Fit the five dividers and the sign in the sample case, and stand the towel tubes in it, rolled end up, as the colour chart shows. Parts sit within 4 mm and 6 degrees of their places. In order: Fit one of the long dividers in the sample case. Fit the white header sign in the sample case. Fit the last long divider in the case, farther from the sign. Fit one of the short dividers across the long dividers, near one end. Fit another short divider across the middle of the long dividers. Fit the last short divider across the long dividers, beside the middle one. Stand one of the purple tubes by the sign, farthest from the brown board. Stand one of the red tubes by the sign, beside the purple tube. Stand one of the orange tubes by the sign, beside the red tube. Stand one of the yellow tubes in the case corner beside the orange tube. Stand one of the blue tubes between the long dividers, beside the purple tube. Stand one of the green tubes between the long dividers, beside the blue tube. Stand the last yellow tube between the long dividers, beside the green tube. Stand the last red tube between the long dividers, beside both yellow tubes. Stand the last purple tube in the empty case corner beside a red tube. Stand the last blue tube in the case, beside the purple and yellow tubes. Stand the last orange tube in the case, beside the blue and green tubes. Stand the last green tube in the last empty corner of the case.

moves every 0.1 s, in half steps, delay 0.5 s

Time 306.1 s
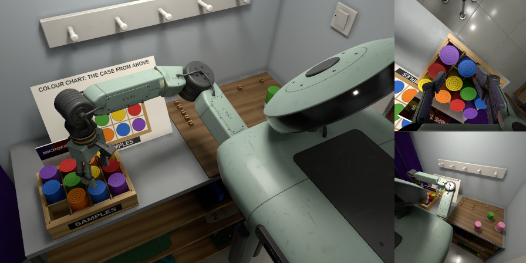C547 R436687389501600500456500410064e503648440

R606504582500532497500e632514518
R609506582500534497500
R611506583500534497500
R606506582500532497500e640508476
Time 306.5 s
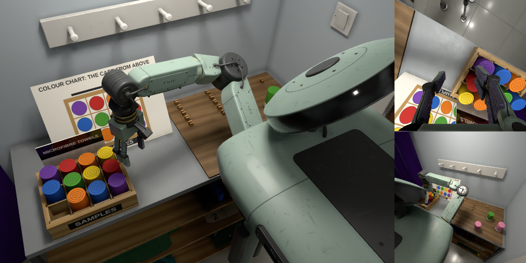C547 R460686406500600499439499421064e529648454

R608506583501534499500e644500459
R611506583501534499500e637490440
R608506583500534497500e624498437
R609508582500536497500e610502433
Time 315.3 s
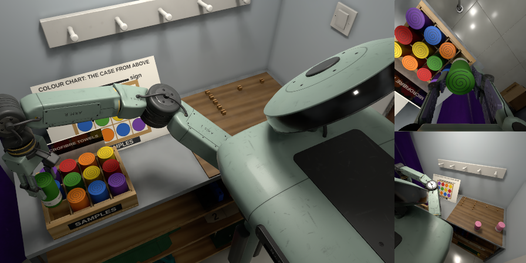C547 R404677369500600500471500404050e479646411

R500560500
R501554501
R500540500
R501544499
R500552500
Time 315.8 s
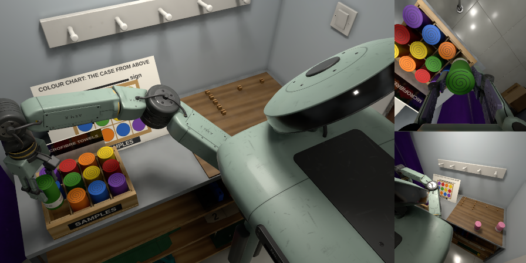C547 R404682369501600500471500404050e479647412

R500554500e501514513
R500550500e499516511
R500534500
R500520500
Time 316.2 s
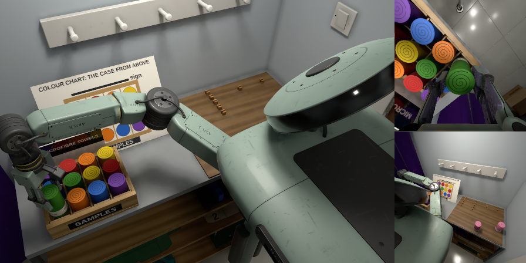C547 R404693369502600499471500404050e478652415

hold
R500502500
R500502500
hold
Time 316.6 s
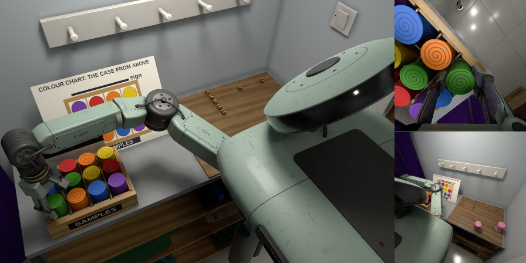C547 R404704369502600499471500404050e478656418

R500502500500500500514
hold
hold
hold
R500496500
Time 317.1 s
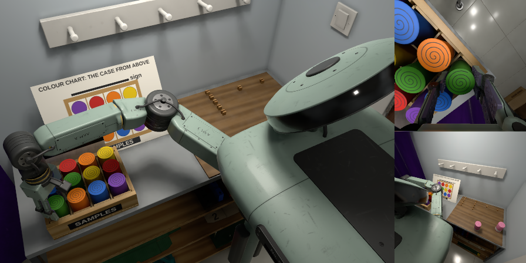C547 R404706369501600499471500404050e478658419

R500484500
R500466500
R501434499
R500406497
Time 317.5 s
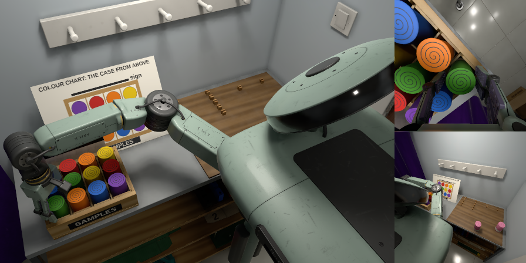C547 R404706369501600499471500404064e478658419

R503394492
R508404485
R509432481
R511462479
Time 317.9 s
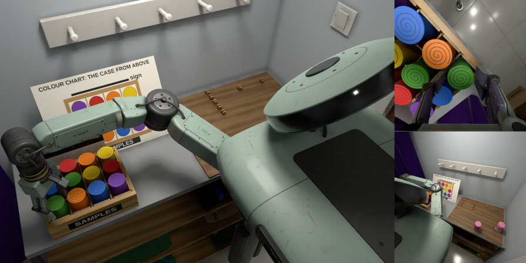C547 R404701369502600499471500404064e478656418

R508484488
hold
hold
hold
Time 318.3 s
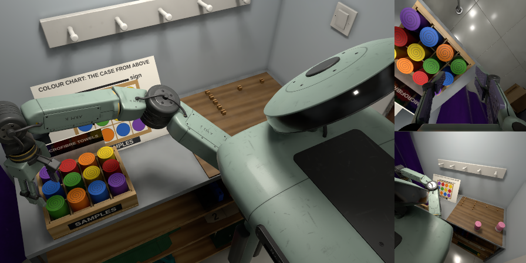C547 R405679367501600499471499404064e479647411

hold
hold
hold
hold
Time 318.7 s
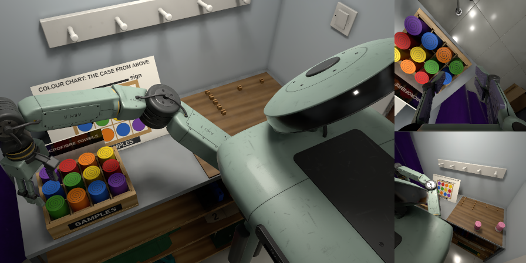C547 R407676365501600499471500404064e479645409

hold
hold
hold
hold
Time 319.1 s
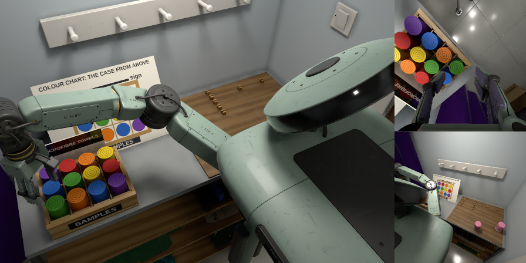C547 R407676365501600499471500404064e479645409

hold
hold
hold
hold
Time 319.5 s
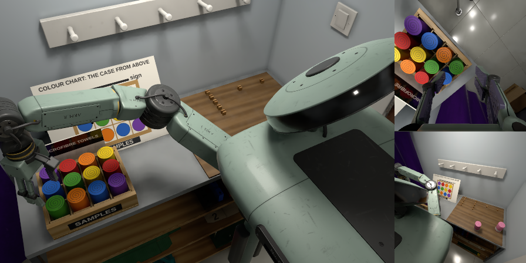C547 R407676365501600499471500404064e479645409

done
